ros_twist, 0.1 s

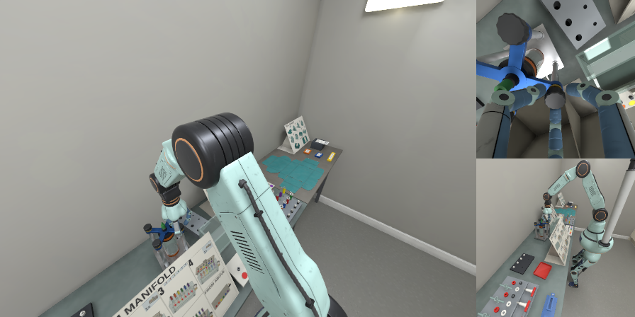R 484 0 213, 0 0 -100, -87 -49 0, 34, tips 0 -24 147, 22 13 147, -22 13 147. Base. Camera 29 143 804, 57 -63 -53, -74 -67 0

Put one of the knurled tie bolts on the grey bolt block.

twist: {linear: {x: 0.000, y: 0.000, z: 0.000}, angular: {x: 0.01, y: 0.00, z: -0.37}}
gripper: {position: 0.025}
thumb: {thumb_x: 0.000, thumb_y: 0.041, thumb_z: 0.000}
index: {index_x: -0.023, index_y: -0.018, index_z: 0.006}
middle: {middle_x: 0.040, middle_y: -0.021, middle_z: -0.002}
cmd_vel: {linear: {x: 0.000, y: 0.000}, angular: {z: 0.00}}
